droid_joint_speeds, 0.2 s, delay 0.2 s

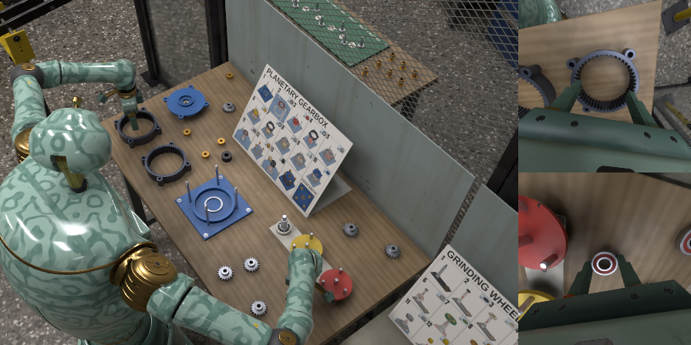R joints 63 67 -82 103 95 -84 -47, 415 -373 20, 0 -1 -100, -94 -34 0, 46. L joints 84 74 -99 91 110 -83 13, 435 480 73, -1 0 -100, 48 88 0, 80. Torso joints 351. Base. Camera -122 -803 1511, 40 45 -80, 75 -66 0

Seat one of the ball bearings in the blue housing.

[0.11, 0.03, 0.02, 0.14, 0.12, -0.18, 0.17, 0.68, 0.00, 0.00, 0.00, 0.00, 0.00, 0.00, 0.00, 0.27, 0.000, 0.000, 0.000, 0.00]
